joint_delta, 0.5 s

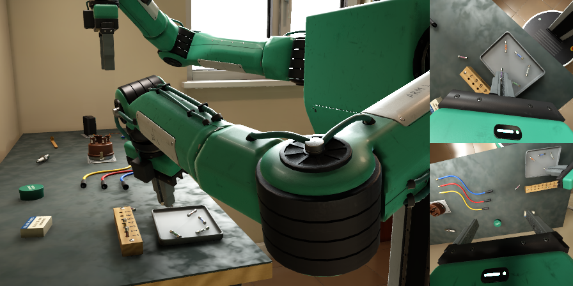R joints 98 49 -69 99 100 -115 53, 564 -289 1108, 0 0 -100, 0 100 0, 110. L joints 72 22 -77 103 92 -80 111, 487 -54 865, -21 -39 -90, -57 79 -20, 5. Torso joints 552. Camera 625 683 1117, -30 -93 -20, -95 30 -1

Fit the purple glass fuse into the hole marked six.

L561464445543318492556495
